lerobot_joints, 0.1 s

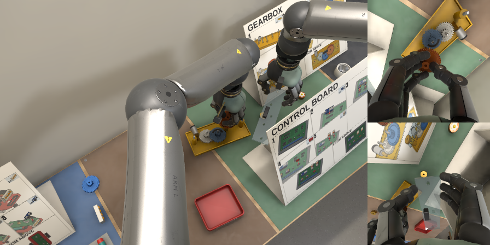R joints 97 25 -118 79 -68 11 -87, 598 -195 137, -3 -3 -100, -62 -78 4, 42, tips 0 -31 144, 23 29 146, 0 30 147, -23 30 147. L joints 92 -6 -120 60 -64 16 25, 587 -33 99, 0 0 -100, 70 71 0, 11, tips 0 9 144, 23 -7 145, 0 -20 147, -23 -5 144. Torso joints 814. Base. Camera 157 172 961, 45 -7 -89, -25 -97 -5
{"right_j1.pos": 97.2, "right_j2.pos": 24.7, "right_j3.pos": -118.3, "right_j4.pos": 78.6, "right_j5.pos": -68.4, "right_j6.pos": 11.4, "right_j7.pos": -87.5, "right_grip.pos": 34, "right_thumb_x.pos": 0.0, "right_thumb_y.pos": -30.6, "right_thumb_z.pos": 144.4, "right_index_x.pos": 23.0, "right_index_y.pos": 29.3, "right_index_z.pos": 146.4, "right_middle_x.pos": 0.0, "right_middle_y.pos": 29.5, "right_middle_z.pos": 146.6, "right_ring_x.pos": -23.0, "right_ring_y.pos": 29.7, "right_ring_z.pos": 146.6, "left_j1.pos": 91.5, "left_j2.pos": -5.8, "left_j3.pos": -120.2, "left_j4.pos": 60.3, "left_j5.pos": -63.7, "left_j6.pos": 15.7, "left_j7.pos": 24.7, "left_grip.pos": 9, "left_thumb_x.pos": 0.0, "left_thumb_y.pos": 9.5, "left_thumb_z.pos": 144.3, "left_index_x.pos": 23.0, "left_index_y.pos": -6.6, "left_index_z.pos": 144.6, "left_middle_x.pos": 0.0, "left_middle_y.pos": -19.6, "left_middle_z.pos": 147.3, "left_ring_x.pos": -23.0, "left_ring_y.pos": -5.3, "left_ring_z.pos": 144.3, "t1.pos": 814.1, "forward.pos": 0.0, "left.pos": 0.0, "turn_left.pos": 0.0}

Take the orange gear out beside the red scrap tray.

{"right_j1.pos": 97.2, "right_j2.pos": 24.7, "right_j3.pos": -118.3, "right_j4.pos": 78.5, "right_j5.pos": -68.4, "right_j6.pos": 11.5, "right_j7.pos": -87.5, "right_grip.pos": 22, "right_thumb_x.pos": 0.0, "right_thumb_y.pos": -9.5, "right_thumb_z.pos": 138.4, "right_index_x.pos": 23.0, "right_index_y.pos": 18.0, "right_index_z.pos": 144.2, "right_middle_x.pos": 0.0, "right_middle_y.pos": 17.1, "right_middle_z.pos": 144.2, "right_ring_x.pos": -23.0, "right_ring_y.pos": 17.4, "right_ring_z.pos": 144.3, "left_j1.pos": 91.5, "left_j2.pos": -5.9, "left_j3.pos": -120.3, "left_j4.pos": 60.1, "left_j5.pos": -63.7, "left_j6.pos": 15.8, "left_j7.pos": 24.6, "left_grip.pos": 0, "left_thumb_x.pos": 0.0, "left_thumb_y.pos": 4.7, "left_thumb_z.pos": 142.2, "left_index_x.pos": 23.0, "left_index_y.pos": -6.8, "left_index_z.pos": 144.7, "left_middle_x.pos": 0.0, "left_middle_y.pos": -7.6, "left_middle_z.pos": 143.3, "left_ring_x.pos": -23.0, "left_ring_y.pos": -5.1, "left_ring_z.pos": 144.4, "t1.pos": 814.2, "forward.pos": 0.1, "left.pos": 0.1, "turn_left.pos": 0.0}
